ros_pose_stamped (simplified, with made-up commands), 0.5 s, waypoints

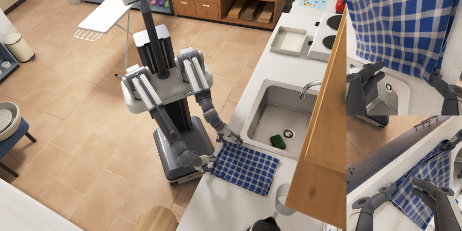R 652 74 939, -6 55 -83, -27 80 54, 29, tips 0 -24 145, 12 23 147, -12 23 147. L 570 231 952, 36 36 -86, -61 -61 -51, 80, tips 0 49 146, 12 -48 147, -12 -48 147. Camera 1329 -107 2336, -62 4 -78, 28 94 -17
right_pose: {position: {x: 0.6521, y: 0.0738, z: 0.9388}, orientation: {x: -0.140, y: 0.947, z: 0.287, w: 0.012}}
right_gripper: {position: 0.0292}
right_thumb: {thumb_x: 0.0000, thumb_y: -0.0235, thumb_z: 0.1451}
right_index: {index_x: 0.0115, index_y: 0.0228, index_z: 0.1467}
right_middle: {middle_x: -0.0115, middle_y: 0.0227, middle_z: 0.1467}
left_pose: {position: {x: 0.5699, y: 0.2310, z: 0.9519}, orientation: {x: -0.892, y: 0.369, z: -0.100, w: 0.242}}
left_gripper: {position: 0.0796}
left_thumb: {thumb_x: 0.0000, thumb_y: 0.0487, thumb_z: 0.1455}
left_index: {index_x: 0.0115, index_y: -0.0483, index_z: 0.1466}
left_middle: {middle_x: -0.0115, middle_y: -0.0477, middle_z: 0.1468}

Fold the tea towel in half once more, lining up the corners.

right_pose: {position: {x: 0.6524, y: 0.0738, z: 0.9371}, orientation: {x: -0.141, y: 0.948, z: 0.285, w: 0.015}}
right_gripper: {position: 0.0361}
right_thumb: {thumb_x: 0.0000, thumb_y: -0.0303, thumb_z: 0.1473}
right_index: {index_x: 0.0115, index_y: 0.0229, index_z: 0.1467}
right_middle: {middle_x: -0.0115, middle_y: 0.0223, middle_z: 0.1467}
left_pose: {position: {x: 0.5666, y: 0.2341, z: 0.9519}, orientation: {x: -0.891, y: 0.370, z: -0.102, w: 0.241}}
left_gripper: {position: 0.0806}
left_thumb: {thumb_x: 0.0000, thumb_y: 0.0506, thumb_z: 0.1455}
left_index: {index_x: 0.0115, index_y: -0.0477, index_z: 0.1470}
left_middle: {middle_x: -0.0115, middle_y: -0.0484, middle_z: 0.1467}
